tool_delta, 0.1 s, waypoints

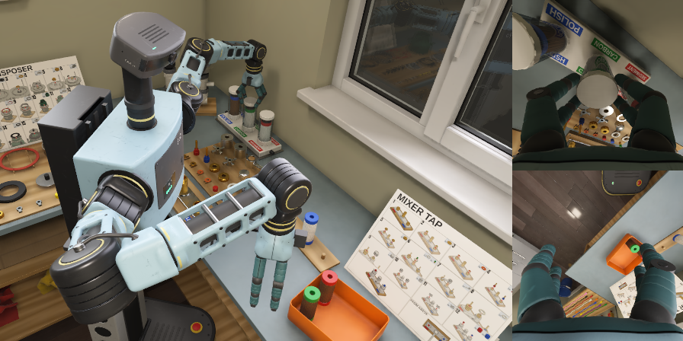R 78 659 511, 0 100 0, 17 0 98, 112, tips 19 -66 131, 19 66 131, -19 66 131, -19 -66 131. L 49 890 1560, 0 100 -1, 93 0 -38, 45, tips 18 30 131, 19 -31 132, -19 -31 131, -19 31 131. Base. Camera 1061, 5 63 78, 100 -8 0

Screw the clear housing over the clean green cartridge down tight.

R500500500500500500500 L500501500500500500482t500478493i500536486m500536486r500466487 B500500500
